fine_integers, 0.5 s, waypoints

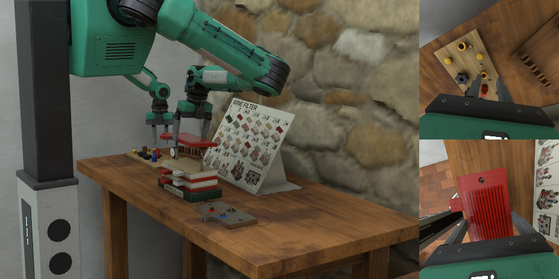R 400 106 1013, -10 17 -98, 100 0 -10, 99. L 541 593 889, 0 0 -100, 82 -57 0, 35. Base. Camera -639 -1700 1457, 51 83 -21, 85 -53 0
40009,10597,101268,-20922,-20743,-796,9942,54082,59265,88868,27838,14463,19,3503,0,0,0

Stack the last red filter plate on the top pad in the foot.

40108,10587,98532,-20921,-20739,-797,9000,54079,59262,88866,27839,14464,20,3503,-5,17,-1
